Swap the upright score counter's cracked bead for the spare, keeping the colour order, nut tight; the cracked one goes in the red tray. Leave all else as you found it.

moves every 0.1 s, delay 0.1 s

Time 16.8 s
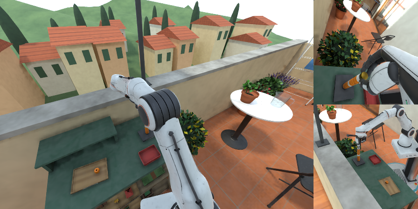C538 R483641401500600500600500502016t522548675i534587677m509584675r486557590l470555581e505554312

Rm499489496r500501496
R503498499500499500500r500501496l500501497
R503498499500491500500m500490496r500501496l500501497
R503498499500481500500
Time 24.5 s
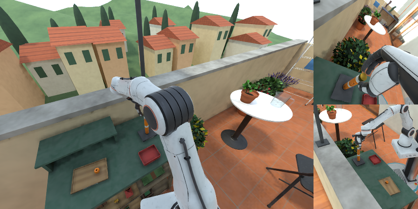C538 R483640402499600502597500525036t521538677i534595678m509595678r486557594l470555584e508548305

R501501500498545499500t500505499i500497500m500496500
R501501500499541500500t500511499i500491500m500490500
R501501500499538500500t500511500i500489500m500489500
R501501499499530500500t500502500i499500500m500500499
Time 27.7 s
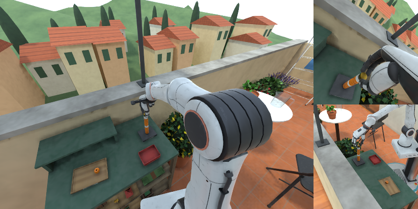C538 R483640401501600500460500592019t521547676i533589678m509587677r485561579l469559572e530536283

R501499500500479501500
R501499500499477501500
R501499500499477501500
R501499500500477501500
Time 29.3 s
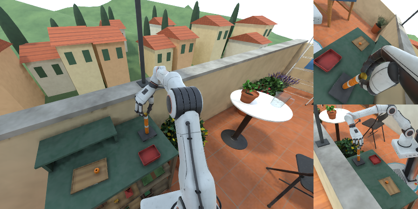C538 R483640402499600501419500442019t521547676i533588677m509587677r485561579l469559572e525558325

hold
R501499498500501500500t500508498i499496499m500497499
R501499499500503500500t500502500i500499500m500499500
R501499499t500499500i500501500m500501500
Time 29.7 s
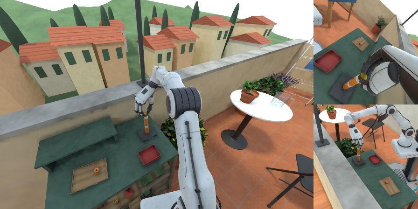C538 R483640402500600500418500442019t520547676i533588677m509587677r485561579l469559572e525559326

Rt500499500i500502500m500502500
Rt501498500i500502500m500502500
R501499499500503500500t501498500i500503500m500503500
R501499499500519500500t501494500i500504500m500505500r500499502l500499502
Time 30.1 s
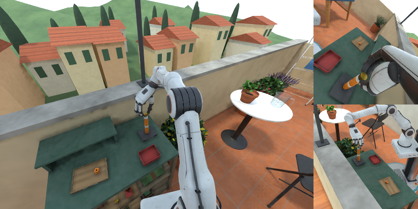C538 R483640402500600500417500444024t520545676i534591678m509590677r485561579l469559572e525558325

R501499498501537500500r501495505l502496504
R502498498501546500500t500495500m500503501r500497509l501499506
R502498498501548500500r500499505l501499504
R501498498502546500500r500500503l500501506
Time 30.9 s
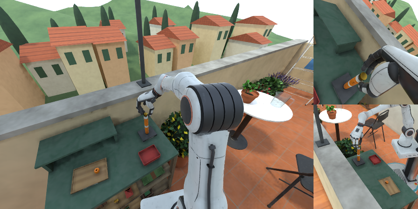C538 R484640402500600498416501555036t521538676i534595678m509595678r486557590l469557582e530540297

R501499498502523500500r500500503l501499501
R500499499501522499500r500500503l501499501
R500499498501522499500
R500499498501521499500l501499501
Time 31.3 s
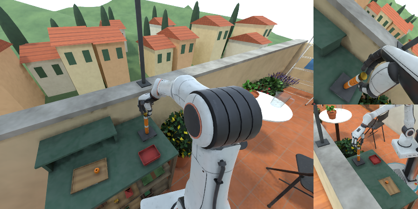C538 R484640402500600498441501580036t521538676i534595678m509595678r486557593l470556584e530537287

R500499498501519499500
R500499499501518499500
R500499499501518499500
R500499499501518499500
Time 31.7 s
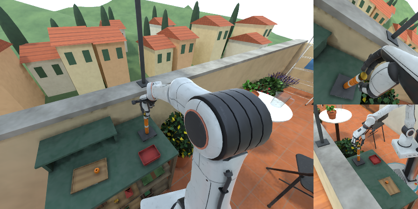C538 R484640401499600499467501594036t521538676i534595678m509595678r486557594l470555585e530535283

R500499499500519499500
R500499499500520499500
R500499499500521498500
R500499499500521498500
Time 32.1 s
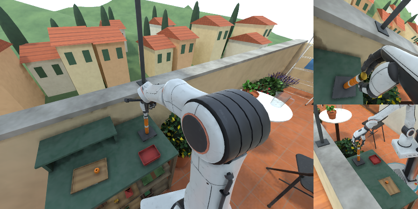C538 R483640401499600499496501600036t521538676i534595678m509595678r486557594l470555585e529535282

R500499500501522499500
R500500500501527499500
R500500499500537498500
R500500500499546498500
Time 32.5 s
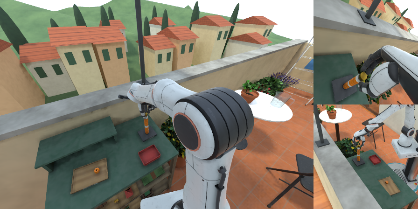C538 R483640401498600500534500594036t521538676i534595678m509595678r486557594l470555585e525536284

R499500500499549498500
R499500500499548498500
R499500500499548498500
R500501500499548498500
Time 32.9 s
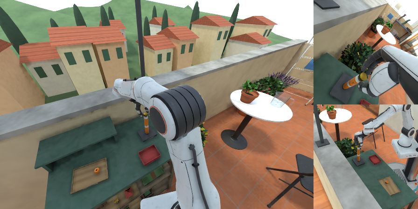C538 R483639402499600501588501548036t521538676i534595678m509595678r486557594l470555585e514543297

R500501500499548499500
R501501500499547499500
R501501500498544500500t501504500i500496500m500494500
R501501500498540500500t501510500i500490500m500489500
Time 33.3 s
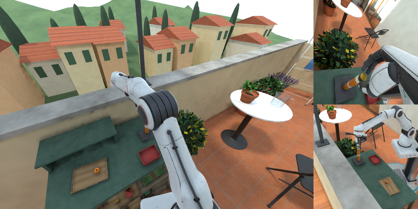C538 R483639402500600502598500479035t521538676i534595678m509595678r486557594l470555585e504556314

R502501500499538500500t500510500i500489500m500490500
R501501500499527500500t500508500i500496500
R501501500499512501500t501499500m500498499
R501501499499503501500t502505498i499498499m499496498r500500498l500500499
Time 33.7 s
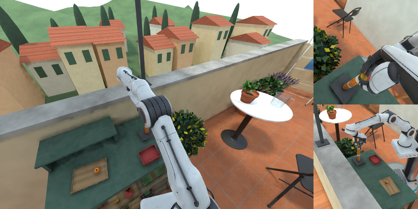C538 R483639402501600501578500437020t520545677i534587678m509587679r486557594l470555585e502569327

Rt502510496i499494498m499493496r500500496l500500496
Rt502514496i499493498m499492497r500500496l501500496
Rr500500496l501501496
R501499499500490500500r500500496l501501496
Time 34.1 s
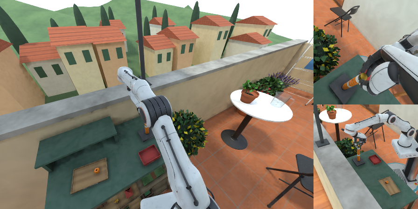C538 R483640402500600500577500437019t521546676i534586678m508585678r486557590l470555581e502570328

R501499499500474500500r500500496
R501499498501464500500r500501496l500501497
R501499498501459501500r500501496l500501497
R502499499500456501500
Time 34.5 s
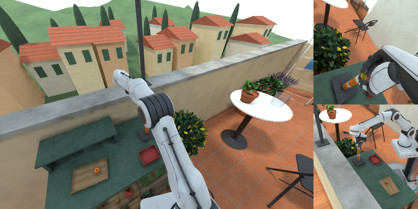C538 R483640402500600500596500472018t522546676i534586678m508584678r487557585l470557577e502562321

R502499499501454500500r499501496l500501497
R502499498501452500500
R502499498501452501500
R502499498501451501500t500513496m500495498r500502499l500501499
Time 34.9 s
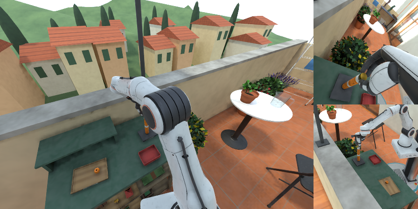C538 R483640402500600499591500541018t522545676i534586678m508584677r486558581l469558573e509548305

R502499498501451501500
R502499498501451501500
R502500498501453501500r499502499
R502500498501462502500
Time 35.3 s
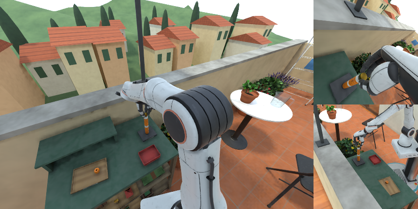C538 R483640402501600499540501592018t522546676i534587678m508584678r486560580l469559573e521538289

R502499498501473502500
R502499499501478501500
R502500499501479501500
R502500499500479501500
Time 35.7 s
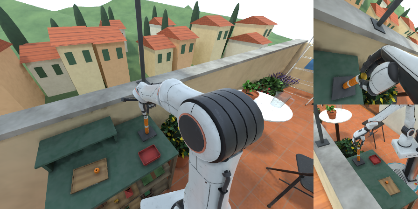C538 R483640402501600500498500600018t522546676i534587678m508585678r485561580l469559572e527536282

R502499499500480501500
R502499499500481501500
R502499499500482501500
R502499499499482501500t500512497i498492498
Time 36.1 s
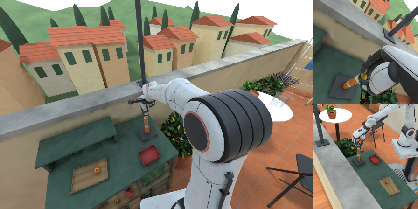C538 R483640402501600500468500595018t522546676i534587678m508585678r485561580l469559572e529535282

R502499499499482501500
R502500499499481502500
R502500499499479501500
R502499500499477501500
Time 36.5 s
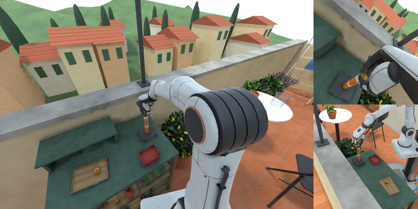C538 R483640402501600500443500582018t522547676i533587678m508585678r485561580l469559572e530536285

R502499500500477501500
R502499500500476502500
R502499500499472501500
R501499500499466501500
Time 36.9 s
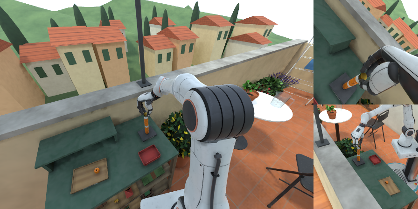C538 R483640402501600501418500557018t522546676i533587678m508585678r485561580l469559572e531538291

R501499500499461501500t499511497
R501499500499457501500
R501499500498453501500
R501499500498452500500
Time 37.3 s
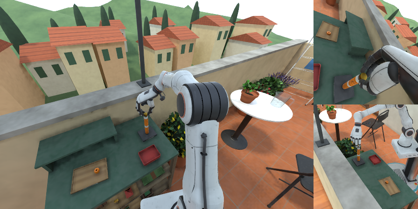C538 R483640402500600502400500500018t521546676i533587678m508585678r485561580l469559572e530544306

R501499501498453500500
R501499500498462500500
R501499500498481500500
R501499500498495499500
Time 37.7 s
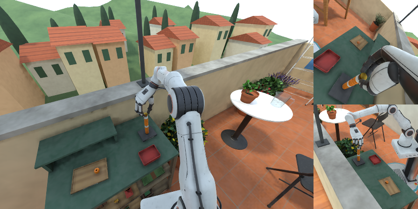C538 R483640402499600501418500443018t521546676i533587678m508585678r485561580l469559572e526557323

hold
hold
R501499499500502500500t500506499i499495499m500497499
R501499499500503500500t500501500i500499500m500499500
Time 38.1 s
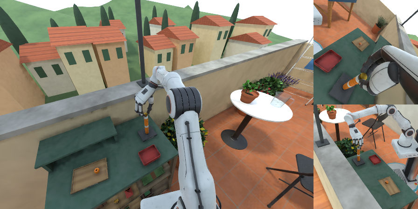C538 R483640402500600500419500442018t521546676i533587678m508585678r485561580l469559572e525559326

Rt500499500i500501500m500501500
Rt500499500i500502500m500502500
Rt500498500i500502500m500502500
R501499499500503500500t500498500i500503500m500503500
R501499499500519500500t500494500i500507500m500509500r500498503l500499502
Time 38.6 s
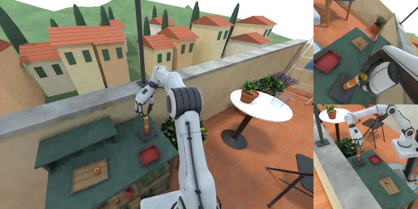C538 R483640402500600500417500444023t521544676i534589679m508587678r485561580l469559572e525558325

R502499499500537500500i500505500m500507500r500499505l500499505
R502498498501546500500r501496507l501498505
R502498498501548500500r500498508l502496505
R501498497502546500500t501499500r500499507l501497505
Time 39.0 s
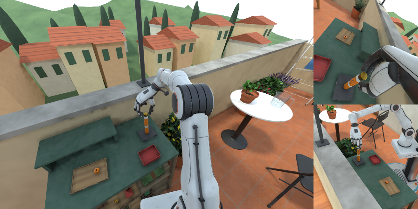C538 R483640402501600499401501486035t521538676i534595679m508595678r486559585l469558577e529549314

R501498498502542500500l501498504
R501498498502539500500r500500503
R501498498503533500500r500500502l501500502
R500498497503527500500r500500502
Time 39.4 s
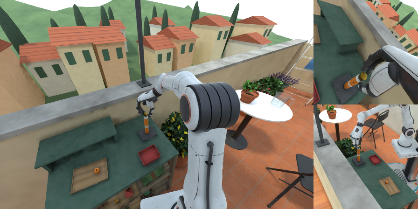C538 R484640402501600498413502549036t521538676i534595679m508595678r486557592l470554582e530540297

R500498498502524500500l500501502
R501499499501523499500
R500499498501522499500
R500499498501520499500
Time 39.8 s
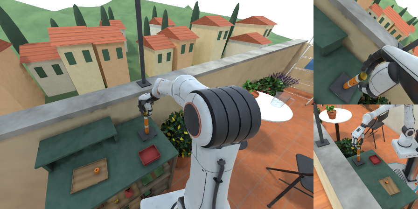C538 R484640402500600499438501578036t521538676i534595679m508595678r486557594l470555584e530537287

R500499498501519499500
R499498499501518499500
R500499499501518499500
R500499499501518499500
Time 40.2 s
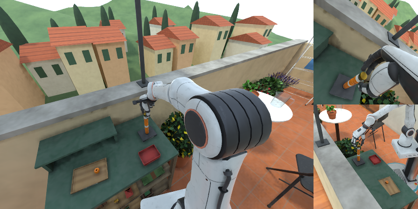C538 R484640402499600499464501593036t521538676i534595679m508595678r486557594l470555585e530535283

R500499498500518499500
R500499499500520499500
R500499499500521499500
R500499499500522499500
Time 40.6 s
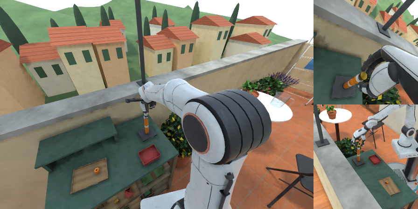C538 R483640401499600499492501600036t521538676i534595679m508595678r486557594l470555585e529535282

R500499500500522499500
R500500500500527498500
R500500499500537498500
R499499500500546498500
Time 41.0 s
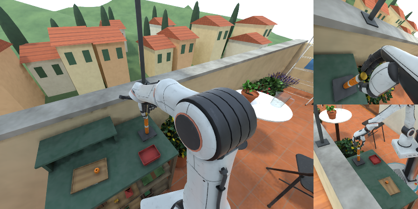C538 R483640401499600499527501596036t521538676i534595679m508595678r486557594l470555585e525536284

R499499500500549498500
R499500500499548498500
R500501500499548498500
R500501500499548499500
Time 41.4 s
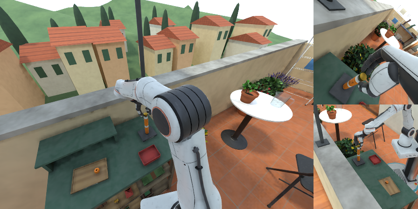C538 R483639402499600501583501555036t521538676i534595679m508595678r486557594l470555585e514543297

R500501499499548499500
R500500499498547499500
R500501500498544500500t500505500i500493499m501494499
R501501500499540500500t500510500i500488499m501488499
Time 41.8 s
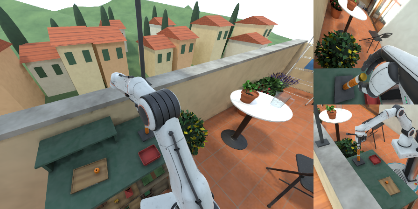C538 R483639402500600501599500487036t521538676i534595679m508595678r486557594l470555585e504556315

R502501500499537500500t500511501i500494500m500489500
R501501499499527500500t500503500i500495500m500495500
R501501500499512501500t501502499i500499499m500500499
R501501499499503501500t502507497i499496499m500497498r500500497l501501497
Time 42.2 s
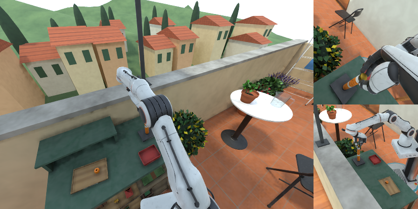C538 R483639402501600501579500439021t521544678i534587678m509586679r486557594l470555585e502569327

Rt502513496i499494498m499494497r500500496l501501496
Rt502514496i499493498r500500496
Rt502514496i499492497m500493497r500500496l501501496
R501499499500490500500i498492498m500494498r500500496
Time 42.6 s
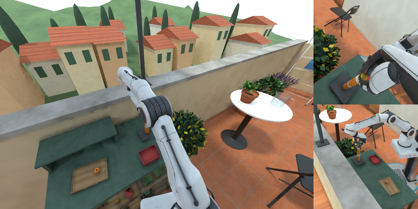C538 R483640402500600500577500437019t521545676i534586678m508585677r486557590l470556581e502570328

R501499499500474500500r500501496l500501497
R501499498500464500500r500501496l500501497
R501499498501460500500
R502499498501456501500r500501496l500501497
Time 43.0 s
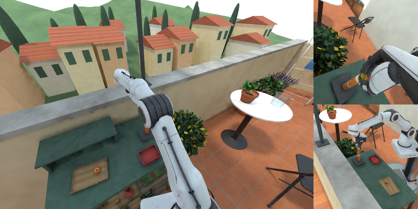C538 R483640402500600500594500465018t522545676i534586678m508584677r486558585l470558577e502562321

R502499498500453501500
R502499498500452500500r499501497l500501497
R502499498501452500500
R502499498501452501500r499502498
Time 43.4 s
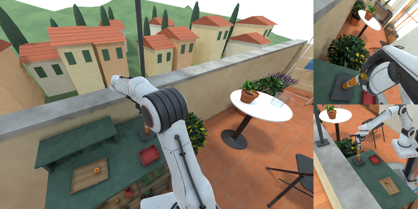C538 R483640402500600499595500533018t522545676i533586678m508584677r486559581l469559574e509548305

R502499498501451501500
R503499498501452501500
R503499498501453502500
R503499498501462502500
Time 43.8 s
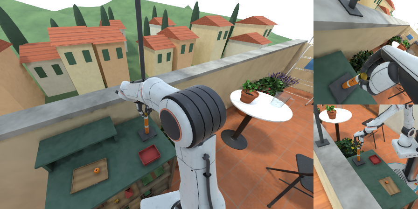C538 R483640402501600499548501588018t522546676i533586678m508584677r485560580l469559572e521538289

R502499498501473502500
R502499498501477501500t499513497i499491497r500501499
R502499498501478501500
R502499498501479501500
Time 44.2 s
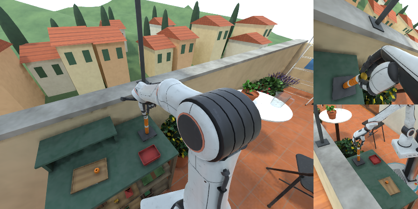C538 R483640402501600499502501600018t522546676i534586678m508585677r485561580l469559572e527536282

R502499499500480502500
R503499499500481502500
R503499499500482501500
R502499499500482501500
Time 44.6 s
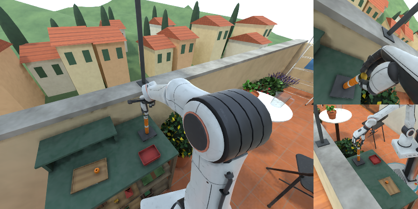C538 R483640402500600500471500596018t522547676i534587678m508585678r486561579l469559572e529535282

R502499499500482501500
R502499500500481501500
R502499500499479501500
R502499500499478501500
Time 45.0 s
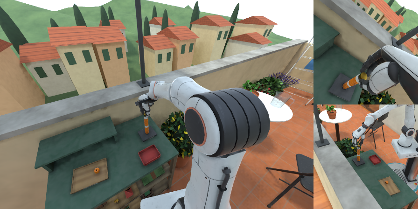C538 R483640402501600500446500584018t522547676i534587678m508585678r486561579l469559572e530536285

R502499500500477501500
R502498500500476502500
R502499500499472502500
R501499500499466501500
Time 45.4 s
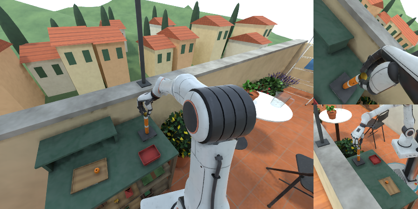C538 R483640402501600501421500561018t522547676i534587678m508585678r486561579l469559572e531538291

R501499500499461501500
R501499500499457501500
R501499500499453501500
R501499500498452501500
